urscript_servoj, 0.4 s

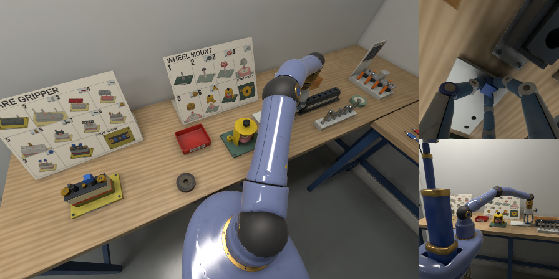R joints 23 63 -40 54 37 74 111, 532 -398 29, 0 0 -100, -98 -22 0, 19, tips 0 -17 146, 15 8 146, -16 9 146. Torso joints 531. Base. Head -14 54. Camera 11 133 666, 57 -14 -81, -24 -97 0
servoj([0.4063, 1.0924, -0.7050, 0.9414, 0.6425, 1.2917, 1.9351])
rq_move(221)
set_thumb([0.000, -0.017, 0.146])
set_index([0.015, 0.008, 0.146])
set_middle([-0.016, 0.009, 0.146])
set_torso([0.531])
set_base([0.000, 0.000, 0.0000])
set_head([-0.2456, 0.9431])

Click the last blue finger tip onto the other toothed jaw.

rq_move(248)
set_thumb([0.000, -0.010, 0.143])
set_index([0.004, 0.003, 0.140])
set_middle([-0.006, 0.005, 0.141])
set_base([0.000, 0.000, 0.0001])
